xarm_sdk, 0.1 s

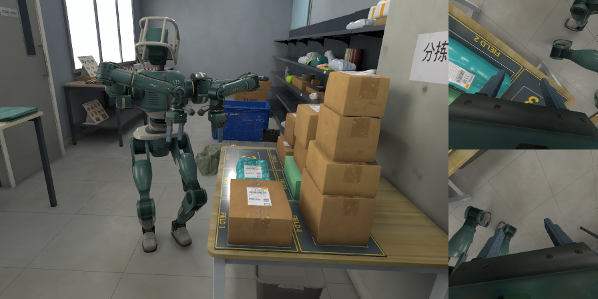R 424 -29 901, 10 -15 -98, 70 -70 18, 84. L 446 171 893, 0 3 -100, -100 0 0, 74. Base. Camera 1680 -316 1307, -87 37 -34, 38 92 3
right.set_servo_cartesian([424.2, -28.6, 900.6, 169.7, 2.2, 44.6])
right.set_gripper_position(650)
left.set_servo_cartesian([446.1, 170.7, 892.6, 180.0, 1.9, -90.2])
left.set_gripper_position(569)
base.move(0.0, 0.0, 0.0)

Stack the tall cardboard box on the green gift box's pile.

right.set_servo_cartesian([424.7, -28.3, 900.3, 169.7, 2.3, 44.6])
left.set_servo_cartesian([446.5, 171.1, 892.3, 180.0, 1.8, -90.2])
base.move(-16.7, 10.6, -2.4)
